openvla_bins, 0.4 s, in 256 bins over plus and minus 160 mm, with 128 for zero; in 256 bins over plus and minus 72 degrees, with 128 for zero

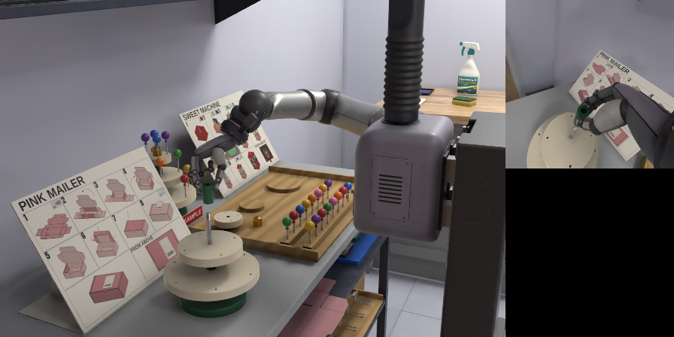R -96 37 1176, -2 98 -18, -100 -1 7, 14, tips 13 23 104, 20 50 106, 5 50 105, -8 36 47. Base. Camera 676, -3 -95 -32

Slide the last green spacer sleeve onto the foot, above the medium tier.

126 142 134 122 128 128 1 128 128 128 128 128 128 128 128 128 128 128 128 128 128 128
